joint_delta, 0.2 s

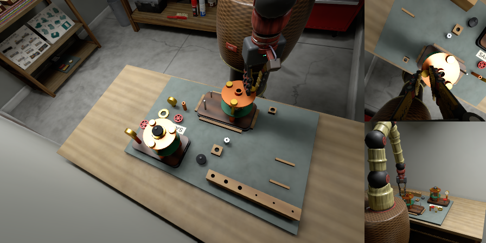R joints -34 5 45 108 -1 22 161, 377 234 182, 0 0 -100, 80 -60 0, 22. Torso joints 401. Base. Camera 753 421 668, -22 -47 -85, -72 67 -19

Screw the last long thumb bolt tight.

R500499500501500501498515 B500500500
